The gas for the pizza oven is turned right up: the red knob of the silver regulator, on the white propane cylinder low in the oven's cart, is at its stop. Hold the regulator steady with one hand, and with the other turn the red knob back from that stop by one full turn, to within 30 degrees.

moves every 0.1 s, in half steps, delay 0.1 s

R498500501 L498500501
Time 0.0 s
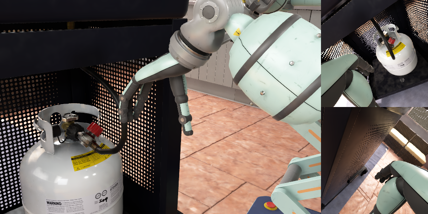C520 R548548499500600500416500555096t515488623i521606624m504606625r487607622e608502558 L499558380500600501583500445096t515512623i521394624m504394625r487393622e580551336

R498504501 L498504501
R500514500e500514500 L500514500e500514500
R500528500e500528500 L500528500e500528500
R498542501e500540500 L498542501e500540500
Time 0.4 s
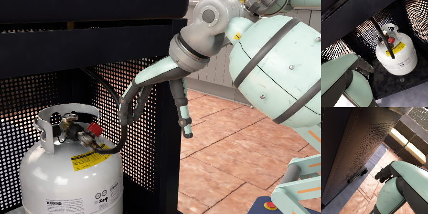C520 R548551499500600500416500555096t515488623i521606624m504606625r487607622e608505558 L499561380500600501583500445096t515512623i521394624m504394625r487393622e580554336

R498548501e500546500 L498548501e503544501
R500552500e500548500 L500552500e505546502
R500544500e500542500 L500544500e500542500
R498542501e500542500 L498540501e497542499
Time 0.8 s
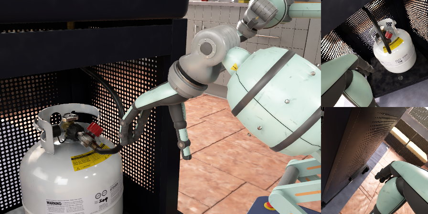C520 R548561499500600500416500555096t515488623i521606624m504606625r487607622e608515558 L499572380500600501583500445096t515512623i521394624m504394625r487393622e581563336

R498542501e500544500 L499540503e497544499
R498544501e500544500 L499544503e500544500
R498542501e500542500 L498544501e500542500
R500540500e500540500 L500540500e500540500
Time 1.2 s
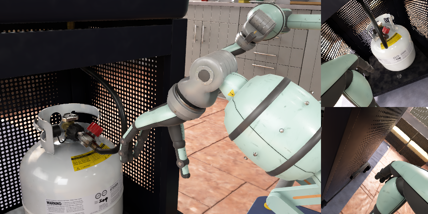C520 R548571499500600500416500555096t515488623i521606624m504606625r487607622e608524558 L499581380500600501583500445096t515512623i521394624m504394625r487393622e580573336

R500540500e500540500 L500538500e500540500
R499538503e500540500 L498538501e498540501
R499538503e500540500 L498540501e498540501
R498538501e500538500 L500538500e497538499
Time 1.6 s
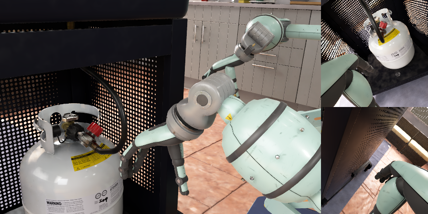C520 R548579499500600500417500555096t515488623i521606624m504606625r487607622e608533558 L499590380500600501583500445096t515512623i521394624m504394625r487393622e580582336

R500530500e500534500 L500530500e495536498
R500518500e500522500 L498516501e495524498
hold
L500500500
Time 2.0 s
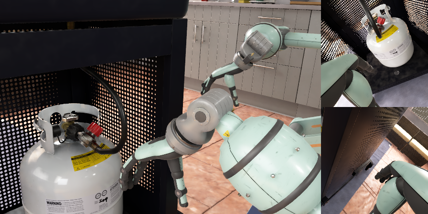C520 R548584499500600500416500555096t515488623i521606624m504606625r487607622e608538558 L498594380500600501583500445096t515512623i521394624m504394625r487393622e579587335

L500502500
hold
hold
hold
